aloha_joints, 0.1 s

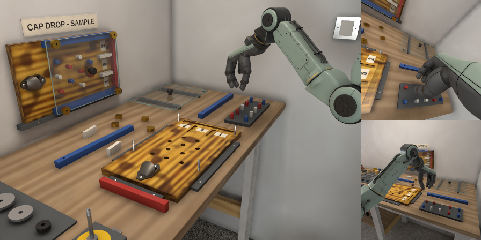R joints -14 8 121 0 -92 0, 564 140 150, -1 0 -100, 97 24 -1, 22, tips 19 36 149, 31 77 150, 8 77 150, -14 48 80. Torso joints 741. Base. Camera -375 684 455, 87 -30 -39, -32 -95 0
[-0.241, 0.135, 2.112, 0.003, -1.613, -0.003, 0.19, 0.019, 0.036, 0.149, 0.031, 0.077, 0.150, 0.008, 0.077, 0.150, -0.014, 0.048, 0.080, 0.741, 0.000, 0.000, 0.000]

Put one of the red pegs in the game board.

[-0.244, 0.100, 2.015, -0.001, -1.469, 0.005, 0.20, 0.019, 0.035, 0.149, 0.031, 0.077, 0.150, 0.008, 0.077, 0.150, -0.014, 0.048, 0.080, 0.741, 0.000, 0.000, 0.000]
